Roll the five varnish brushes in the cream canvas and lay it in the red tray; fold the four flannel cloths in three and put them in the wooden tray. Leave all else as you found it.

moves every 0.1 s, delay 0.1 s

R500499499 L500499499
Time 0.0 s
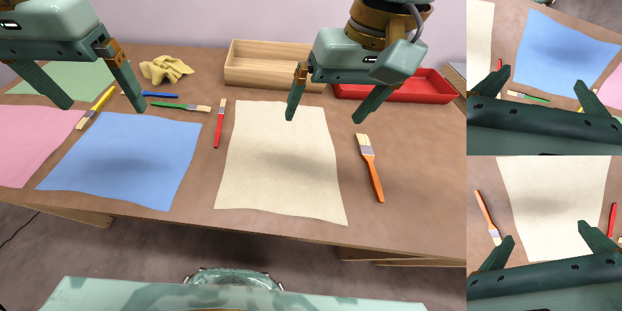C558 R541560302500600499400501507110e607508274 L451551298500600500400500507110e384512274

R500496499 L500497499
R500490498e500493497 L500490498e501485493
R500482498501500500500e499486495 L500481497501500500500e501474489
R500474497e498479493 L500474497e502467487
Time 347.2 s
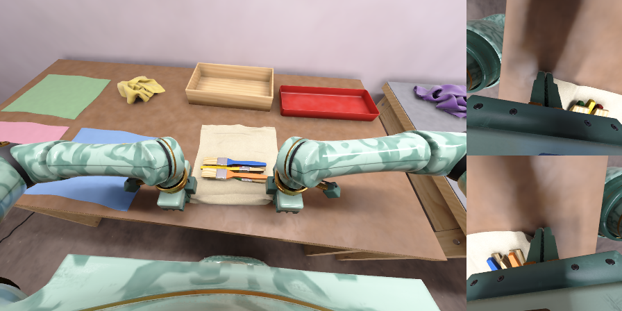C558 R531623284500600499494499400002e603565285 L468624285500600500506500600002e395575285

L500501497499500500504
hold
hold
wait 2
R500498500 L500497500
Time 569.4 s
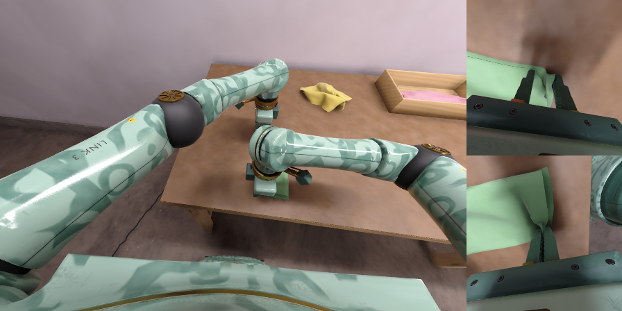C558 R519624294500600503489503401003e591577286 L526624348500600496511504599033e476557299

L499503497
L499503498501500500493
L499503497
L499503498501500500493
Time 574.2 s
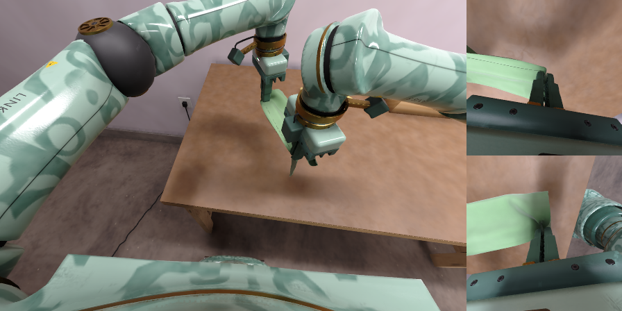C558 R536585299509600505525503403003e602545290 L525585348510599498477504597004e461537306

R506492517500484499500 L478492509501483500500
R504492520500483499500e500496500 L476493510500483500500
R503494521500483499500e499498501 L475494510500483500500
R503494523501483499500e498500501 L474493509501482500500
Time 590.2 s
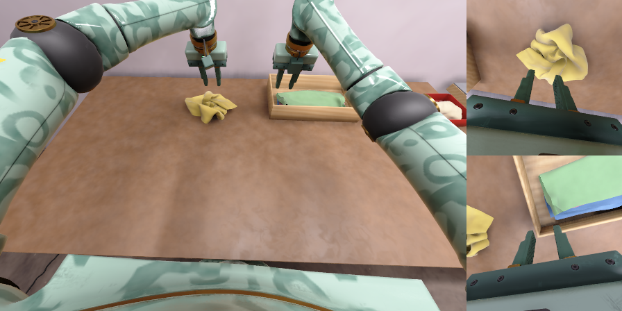C558 R542593373499598517600502493032e574558299 L485593377505598517400504508033e443537309

B498549498
B499542498
B499534498
B499525499
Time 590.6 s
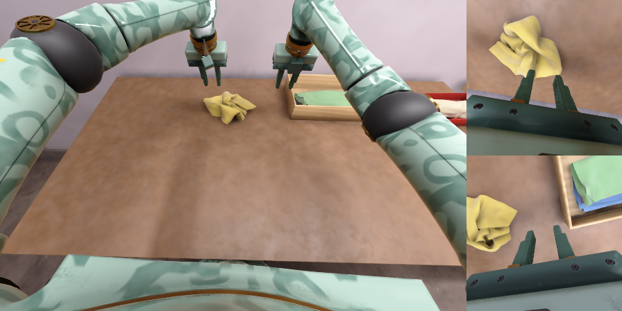C558 R542593373499598517600502493032e571558299 L485593377505598517400504508033e440537309

B499516500
hold
hold
hold
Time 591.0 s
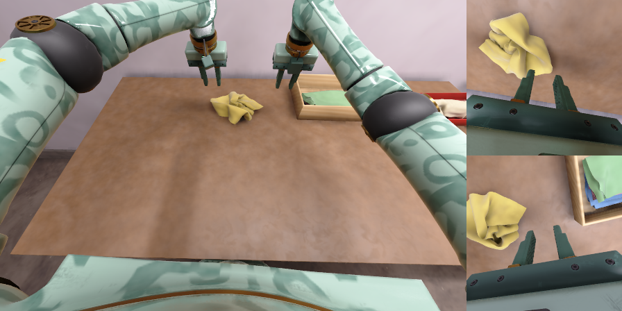C558 R542593373499598517600502493032e571558299 L485593377505598517400504508033e440537309

hold
hold
hold
hold
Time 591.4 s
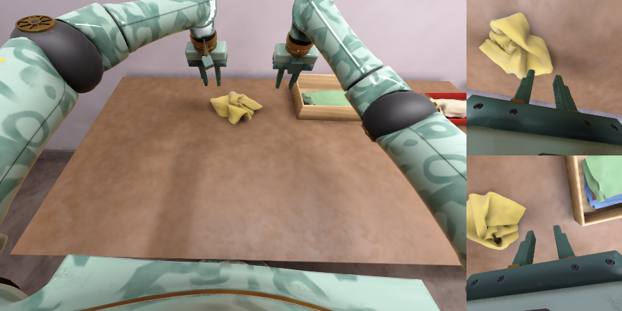C558 R542593373499598517600502493032e571558299 L485593377505598517400504508033e439537309

R492501503501493501500
R484503506502486501500
R482506508503483502500
R483509507503482502500
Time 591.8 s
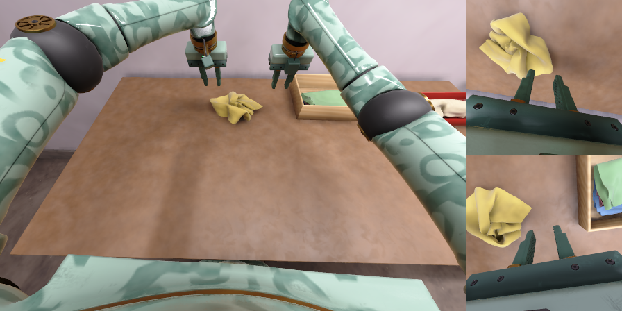C558 R537594375495598519600504509032e568558300 L485593377505598517400504508033e439537309

R485511507504482502500
R485512506505481502500
R487513506505481501500
R488515506505482501500
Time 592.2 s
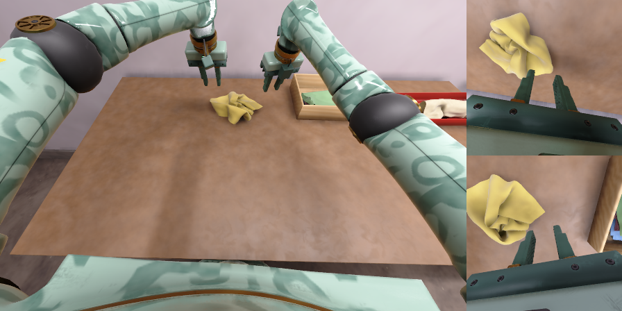C558 R531599378487597523593504535032e565560299 L485593377505598517400504508033e439537309

R487516505505482501500
R488518505506482501497
R489521505506482501500
R490524505506484501500
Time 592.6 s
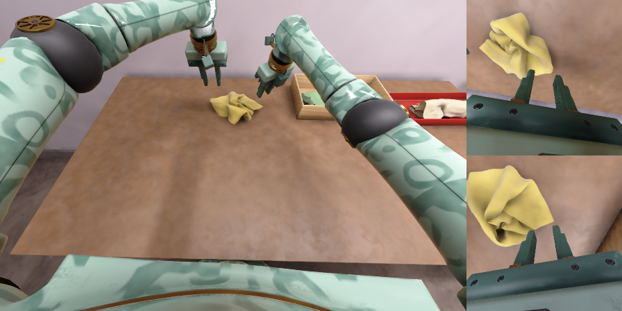C558 R527606380481595525583502556029e563562299 L485593377505598517400504508033e439537309

R492522503504489501500
R493517500e500499500
R497513500e507490503
R502507500e507491503
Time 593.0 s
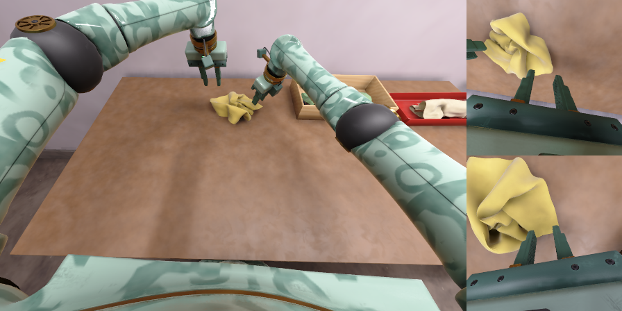C558 R523615382477593527575500566029e562562299 L485593377505598517400504508033e439537309

Re504497501
hold
R500499499
R499501500500501500500
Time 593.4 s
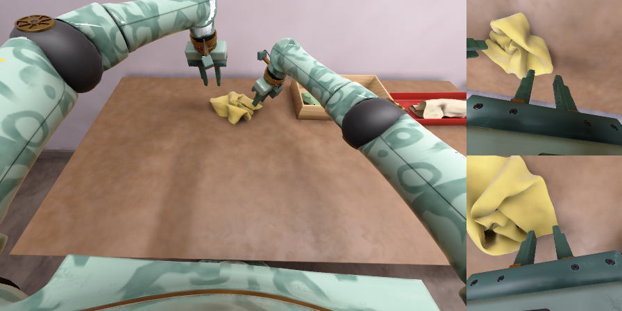C558 R524616382477593527575500566029e563561299 L485592377505598517400504508033e439537309

R498506501499505499500
R497510502498509498500
R497512502497511498500
R497512501497510498500
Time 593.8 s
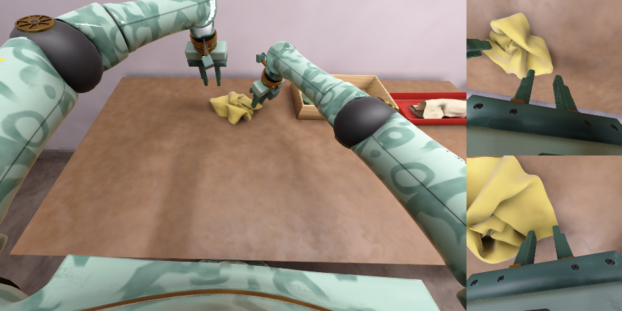C558 R523620382481595526582501557029e555560299 L485592377505598517400504508033e439537309

R499511500
R500508499500502499500
R501504499
R500503499500500500494
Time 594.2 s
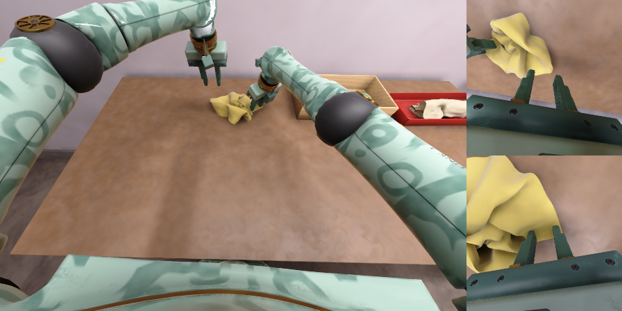C558 R522623383483595526585500553029e549558299 L485592377505598517400504508033e439537309

hold
R499503499500500499493
R499503499
R498503499500500499493
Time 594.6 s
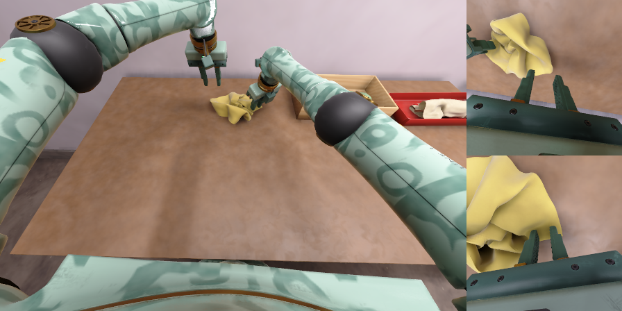C558 R522623383483595526585500553020e548558299 L485592377505598517400504508033e439537309

R498504498
R498504499500500500496
R498504498
R498504498500500500497
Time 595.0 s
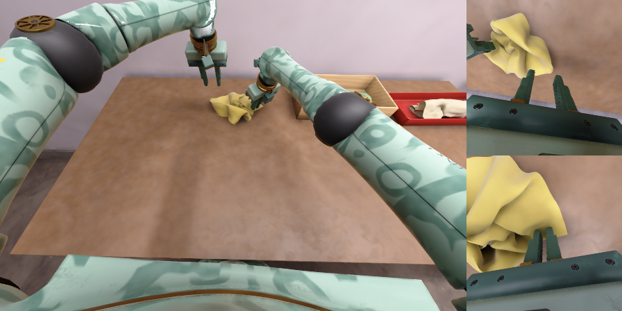C558 R521623382483595526585500553008e548558299 L485592377505598517400504508033e439537309

hold
R499504498
R498504498
R498504498
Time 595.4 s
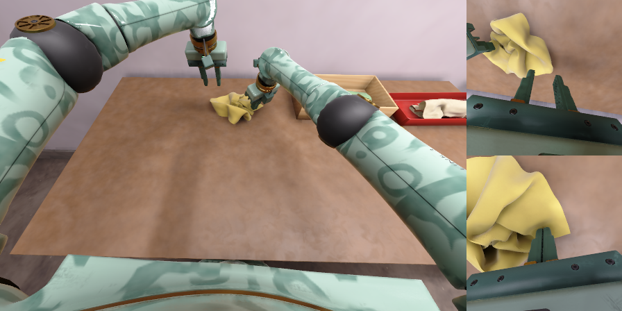C558 R520623382483595526585500553000e550560299 L485592377505598517400504508033e439537309

hold
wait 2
R500501499
R500498499500500500508
R502495500
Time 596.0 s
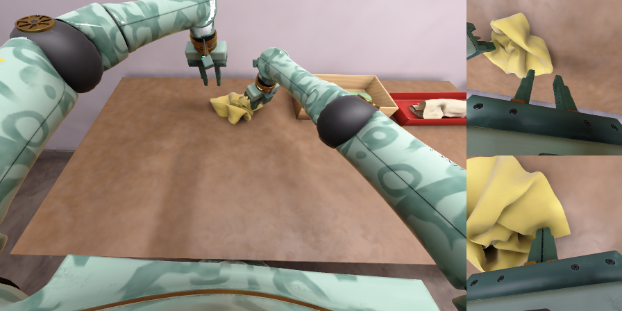C558 R520622382483595526585500553001e551560299 L485592377505598517400504508033e439537309

R504493502501501502513
R504493503
R505495504500501503511
R504497504500501503500
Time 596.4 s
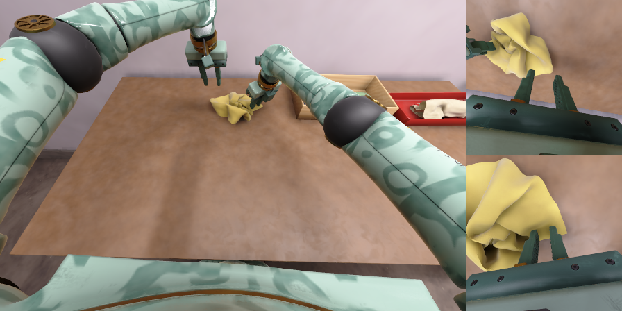C558 R522620383482595527585502552031e552559299 L485592377505598517400504508033e439537309

R504500503500502502500
R503503501501501501500
R501505499
R501507498
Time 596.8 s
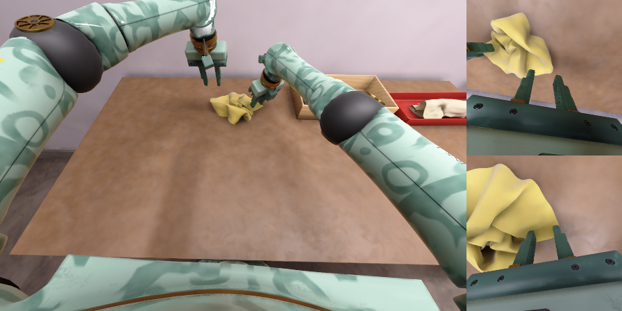C558 R523621384479594528586504551031e553559299 L485592377505598517400504508033e439537309

R500507498
R500504499
R500502499500500500493
R499502499
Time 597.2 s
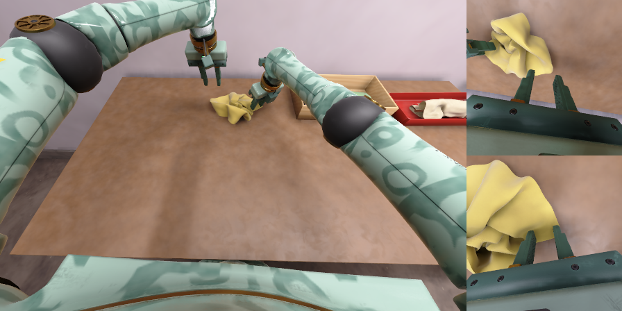C558 R523622384479594528586504551031e552560299 L485592377505598517400504508033e439537309

hold
R498503498499500500495
hold
R497503498499500500495
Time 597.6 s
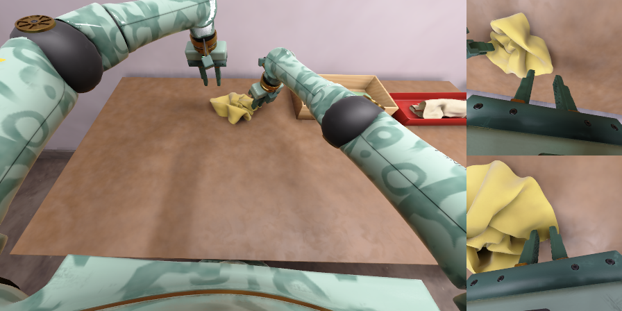C558 R523623384479594528586504551019e551559299 L485592377505598517400504508033e439537309

R497503498
R497503498500500500495
hold
R498503498500500500497
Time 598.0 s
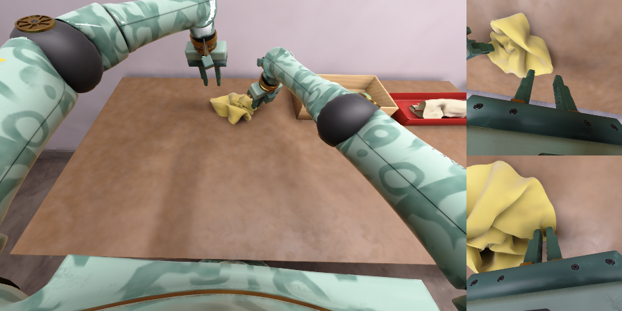C558 R522623384480594528586504551009e551560299 L485592377505598517400504508033e439537309

hold
R498503497499500500497
R497503497
hold
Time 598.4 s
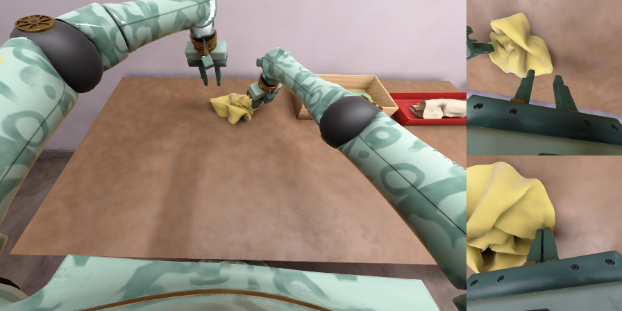C558 R521623383480594528586504551002e551560299 L485592377505598517400504508033e439537309

R499503498500500500504
hold
hold
hold
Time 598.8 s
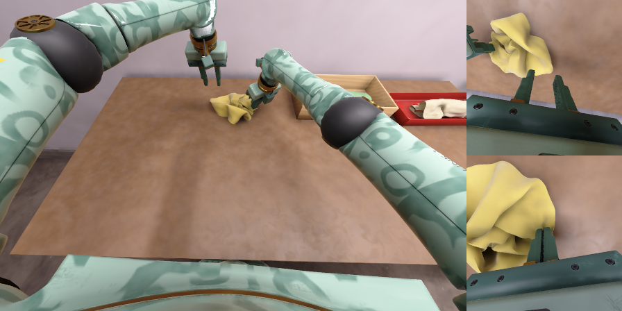C558 R521623383479594528586504551002e552561299 L485592377505598517400504508033e439537309

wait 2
R499493498
R499482497e517496502
R499470496
R499463493500501501500
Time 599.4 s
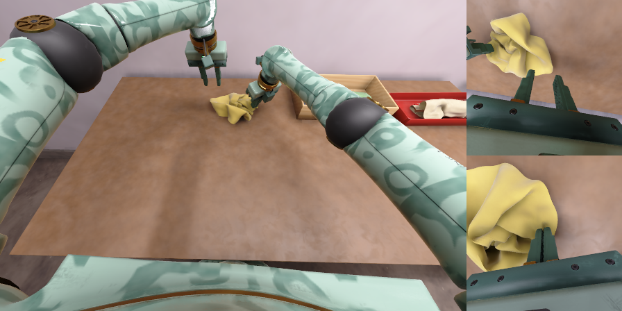C558 R521618382480594528586504551002e558559299 L485593377505598517400504508033e439537309

R499460490499504502500
R499459489498506502500
R500459487498507501500
R500459485499508500500
